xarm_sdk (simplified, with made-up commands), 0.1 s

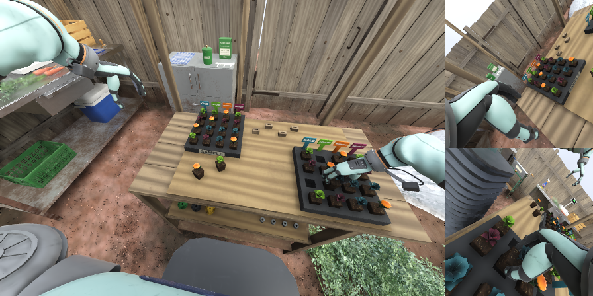R 416 -319 85, 0 0 -100, 1 100 0, 29, tips 13 18 105, 18 58 105, 3 59 105. L 449 347 323, 0 0 -100, -97 26 0, 63, tips 13 -1 104, 18 -77 105, 3 -77 105. Base. Head 10 46. Camera 110 14 559, 63 12 -77, 18 -98 -1
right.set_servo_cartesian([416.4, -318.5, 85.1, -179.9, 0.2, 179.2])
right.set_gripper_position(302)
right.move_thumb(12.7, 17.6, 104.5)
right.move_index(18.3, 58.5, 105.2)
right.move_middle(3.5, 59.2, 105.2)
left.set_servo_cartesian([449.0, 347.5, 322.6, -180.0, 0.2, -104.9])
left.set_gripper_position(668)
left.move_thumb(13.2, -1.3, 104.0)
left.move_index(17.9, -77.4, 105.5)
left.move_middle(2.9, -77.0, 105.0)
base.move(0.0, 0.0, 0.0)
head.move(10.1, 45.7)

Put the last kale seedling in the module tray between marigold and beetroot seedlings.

right.set_servo_cartesian([418.2, -318.6, 68.3, -179.9, 0.3, 179.2])
right.set_gripper_position(146)
right.move_thumb(13.6, 28.6, 102.5)
right.move_index(17.9, 51.0, 103.5)
right.move_middle(3.5, 55.9, 104.3)
left.set_servo_cartesian([449.2, 347.3, 322.5, -180.0, 0.2, -104.9])
left.set_gripper_position(672)
left.move_thumb(13.2, -1.1, 104.0)
left.move_index(17.9, -77.6, 105.5)
left.move_middle(3.0, -77.2, 105.0)
base.move(0.1, 0.1, 0.0)
head.move(10.0, 45.6)
